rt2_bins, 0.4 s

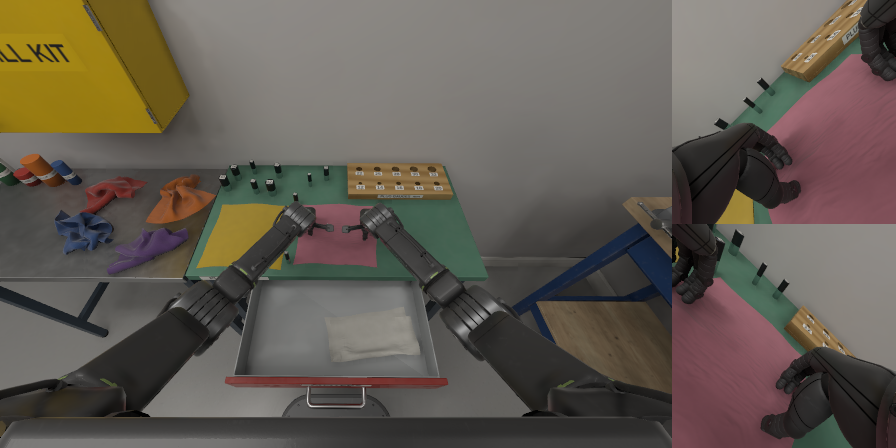R 619 -91 833, 2 0 -100, 100 -1 2, 33, tips 13 10 105, 18 54 105, 3 58 105, -10 56 102, -23 57 92. L 625 80 833, 3 0 -100, -100 1 -3, 22, tips 12 -23 104, 18 -55 105, 3 -59 105, -11 -56 102, -23 -58 92. Base. Head 0 52. Camera 127 0 1497, 61 0 -79, 0 -100 0

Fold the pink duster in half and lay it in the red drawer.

0 128 128 128 128 128 128 195 129 135 128 128 123 128 128 126 128 128 126 128 128 126 128 128 128 128 128 128 128 166 129 130 128 128 128 128 128 128 128 128 128 128 128 128 128 128 128 128 128 128
